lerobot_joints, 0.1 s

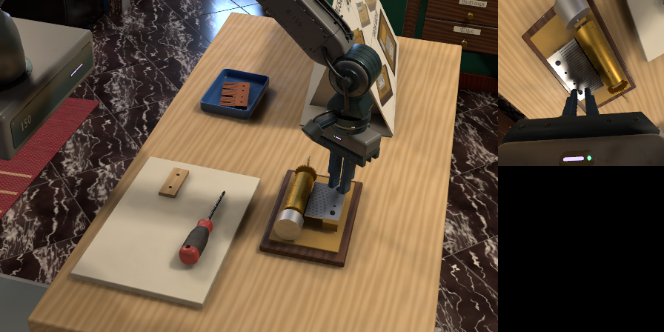R joints -15 66 -21 66 24 52 109, 706 43 59, -1 -1 -100, -88 47 0, 13. Torso joints 596. Base. Camera 824 -1094 898, -20 79 -58, 96 27 4
{"j1.pos": -14.8, "j2.pos": 65.6, "j3.pos": -20.9, "j4.pos": 66.4, "j5.pos": 23.8, "j6.pos": 52.3, "j7.pos": 109.0, "grip.pos": 12, "t1.pos": 595.6, "forward.pos": 0.0, "left.pos": 0.0, "turn_left.pos": 0.0}

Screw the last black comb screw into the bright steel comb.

{"j1.pos": -11.5, "j2.pos": 64.9, "j3.pos": -14.6, "j4.pos": 66.0, "j5.pos": 16.6, "j6.pos": 51.6, "j7.pos": 82.9, "grip.pos": 12, "t1.pos": 595.6, "forward.pos": 0.0, "left.pos": 0.0, "turn_left.pos": 0.0}
